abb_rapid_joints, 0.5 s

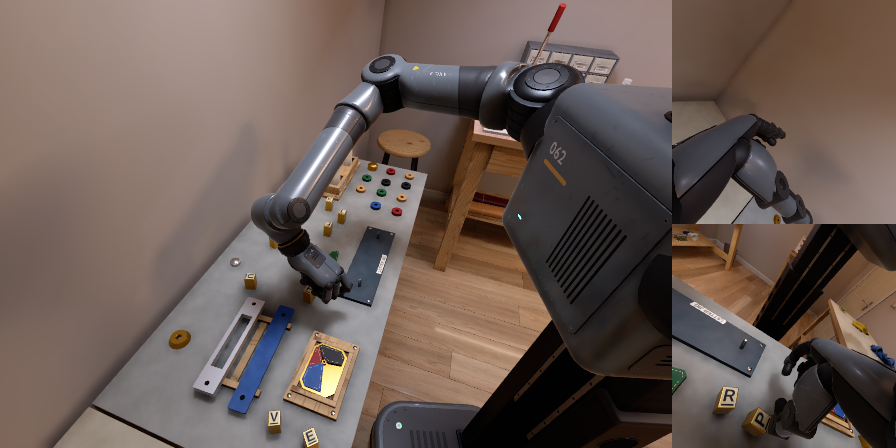R joints 68 56 -88 102 117 -73 -106, 423 -145 919, 1 -2 -100, -90 43 -1, 19, tips 18 22 108, 26 71 109, 6 44 75, -13 40 67. L joints -20 63 29 116 -76 37 -120, 518 308 1289, 45 -88 -16, -86 -47 19, 96, tips 17 13 122, 29 -106 123, 6 -107 125, -18 -107 121. Torso joints 774. Base. Camera 405 326 1519, 0 -76 -65, -100 -4 5
T_ROB_R: MoveAbsJ [68.3,55.8,-88.5,102.0,116.8,-73.2,-105.8], vmax, fine, tool0;
T_ROB_R: g_MoveTo 19.1;
T_ROB_R: Set_thumb [17.6,21.7,107.6];
T_ROB_R: Set_index [26.2,70.8,108.7];
T_ROB_R: Set_middle [5.6,43.7,75.1];
T_ROB_R: Set_ring [-13.1,40.4,66.9];
T_ROB_L: MoveAbsJ [-19.8,62.8,28.8,115.7,-76.3,36.8,-119.6], vmax, fine, tool0;
T_ROB_L: g_MoveTo 96.0;
T_ROB_L: Set_thumb [16.9,12.6,122.0];
T_ROB_L: Set_index [29.1,-106.0,123.5];
T_ROB_L: Set_middle [5.6,-106.9,124.6];
T_ROB_L: Set_ring [-18.0,-107.0,121.0];
Set_torso [774.2];
Set_base [0.0,0.0,0.0];

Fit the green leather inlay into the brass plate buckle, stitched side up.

T_ROB_R: MoveAbsJ [64.6,68.8,-88.9,101.8,119.0,-75.9,-117.1], vmax, fine, tool0;
T_ROB_R: g_MoveTo 19.3;
T_ROB_R: Set_thumb [17.8,21.4,107.6];
T_ROB_R: Set_index [26.1,70.9,108.6];
T_ROB_R: Set_middle [5.6,43.7,75.2];
T_ROB_L: MoveAbsJ [-19.8,62.6,28.6,115.6,-76.4,36.7,-119.8], vmax, fine, tool0;
Set_torso [776.1];
